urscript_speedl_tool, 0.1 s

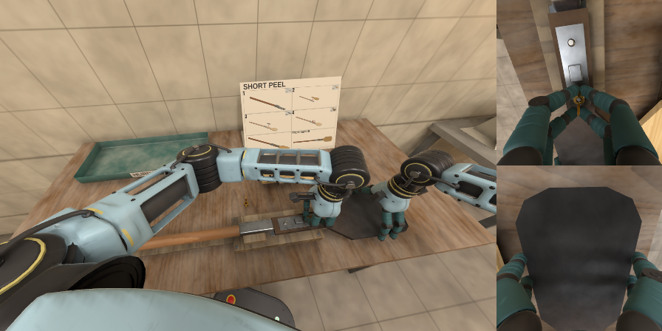R 389 497 235, 0 100 0, 14 0 -99, 112, tips 19 -77 124, 19 77 125, -19 77 125, -19 -77 125. L 191 467 208, 0 100 0, -1 0 100, 0, tips 19 7 130, 19 -7 130, -19 -8 130, -19 6 130. Base. Head 17 49. Camera 1358, 0 75 66, 100 0 0

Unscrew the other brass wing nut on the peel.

speedl(in_tool([0.000, 0.000, 0.000, 0.00, 0.00, 0.00]), a=5) # right
rq_move(0) # right
set_thumb([0.000, 0.000, 0.000]) # right
set_index([0.000, 0.000, 0.000]) # right
set_middle([0.000, 0.000, 0.000]) # right
set_ring([0.000, 0.000, 0.000]) # right
speedl(in_tool([-0.001, 0.000, -0.070, 0.00, 0.01, 0.52]), a=5) # left
rq_move(250) # left
set_thumb([0.000, 0.025, 0.001]) # left
set_index([0.000, -0.023, 0.001]) # left
set_middle([0.000, -0.022, 0.001]) # left
set_ring([0.000, 0.025, 0.001]) # left
set_base([0.000, 0.000, 0.00])
set_head([0.00, 0.00])
